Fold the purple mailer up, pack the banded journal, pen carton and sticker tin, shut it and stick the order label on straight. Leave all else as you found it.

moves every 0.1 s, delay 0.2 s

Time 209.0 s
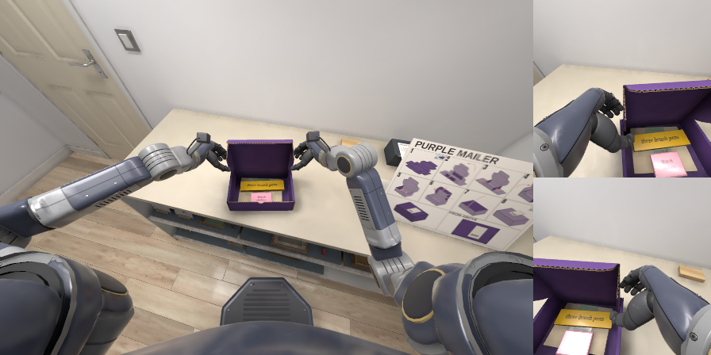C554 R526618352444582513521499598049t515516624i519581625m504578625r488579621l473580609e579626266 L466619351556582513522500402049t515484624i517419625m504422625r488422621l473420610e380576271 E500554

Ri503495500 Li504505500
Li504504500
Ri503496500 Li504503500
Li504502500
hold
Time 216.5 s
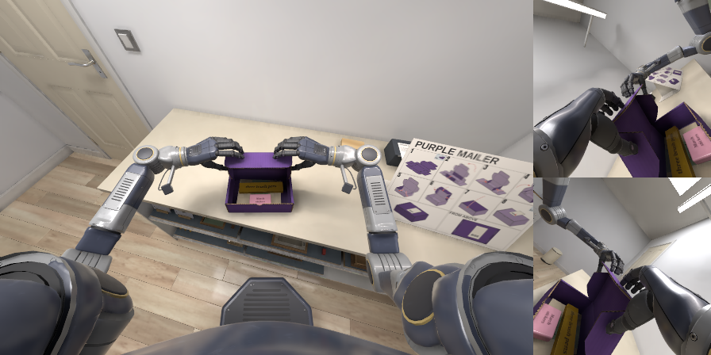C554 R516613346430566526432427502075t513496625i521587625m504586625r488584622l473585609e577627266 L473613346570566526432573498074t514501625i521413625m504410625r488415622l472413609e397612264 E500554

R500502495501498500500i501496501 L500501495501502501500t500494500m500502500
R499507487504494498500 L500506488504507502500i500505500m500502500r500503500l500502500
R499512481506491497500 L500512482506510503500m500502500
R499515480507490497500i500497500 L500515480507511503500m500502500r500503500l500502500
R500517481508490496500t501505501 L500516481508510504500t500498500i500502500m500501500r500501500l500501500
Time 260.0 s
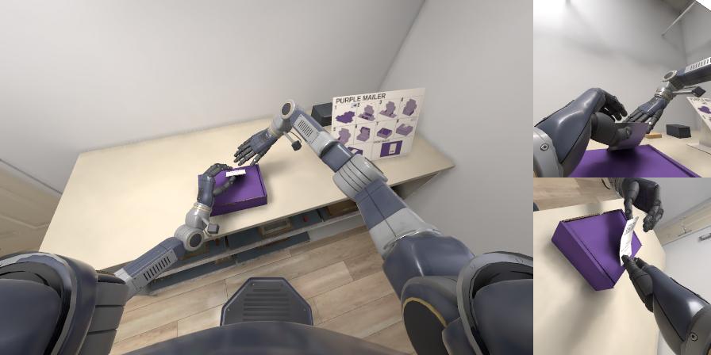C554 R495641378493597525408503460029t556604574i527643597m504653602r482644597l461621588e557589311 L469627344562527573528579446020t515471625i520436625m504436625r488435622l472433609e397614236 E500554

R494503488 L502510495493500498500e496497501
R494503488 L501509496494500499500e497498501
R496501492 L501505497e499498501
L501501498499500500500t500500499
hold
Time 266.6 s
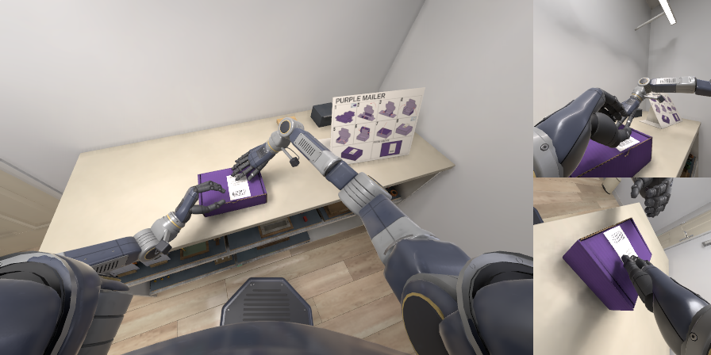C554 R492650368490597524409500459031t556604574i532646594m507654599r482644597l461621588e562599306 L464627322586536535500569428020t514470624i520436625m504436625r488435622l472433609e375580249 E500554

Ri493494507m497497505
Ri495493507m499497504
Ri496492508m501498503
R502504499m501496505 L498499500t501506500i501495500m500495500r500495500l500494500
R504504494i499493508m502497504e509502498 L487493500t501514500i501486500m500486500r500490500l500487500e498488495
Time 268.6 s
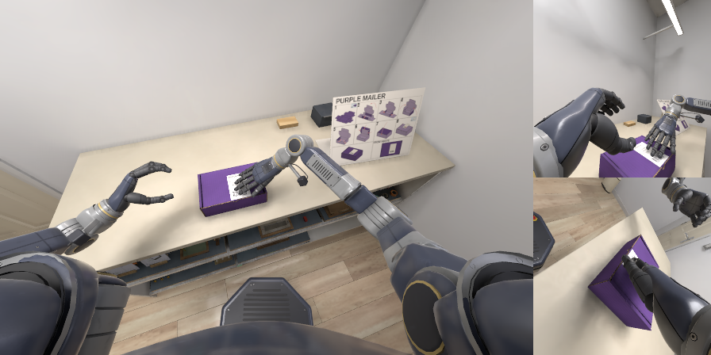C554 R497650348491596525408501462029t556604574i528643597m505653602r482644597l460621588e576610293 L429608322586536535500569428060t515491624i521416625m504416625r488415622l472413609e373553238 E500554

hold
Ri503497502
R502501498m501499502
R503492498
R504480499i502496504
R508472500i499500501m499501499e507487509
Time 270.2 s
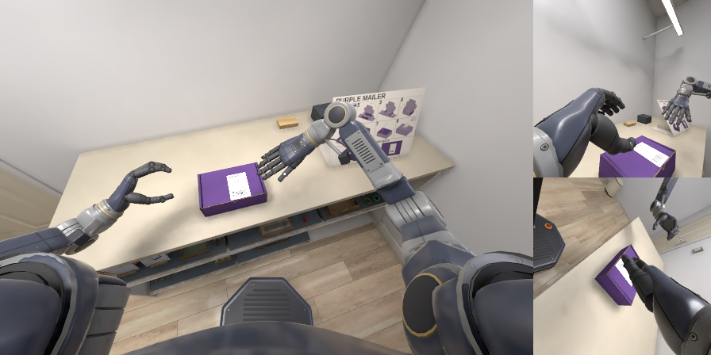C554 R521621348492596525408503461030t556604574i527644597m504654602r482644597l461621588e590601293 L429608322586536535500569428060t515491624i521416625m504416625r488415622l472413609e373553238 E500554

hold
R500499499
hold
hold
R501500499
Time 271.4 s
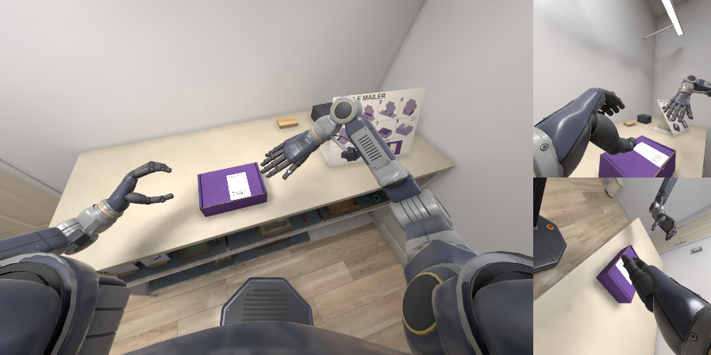C554 R523620347493597525408503461030t556604574i527644597m504654602r482644597l461621588e591600293 L429608322586536535500569428060t515491624i521416625m504416625r488415622l472413609e373552239 E500554

done
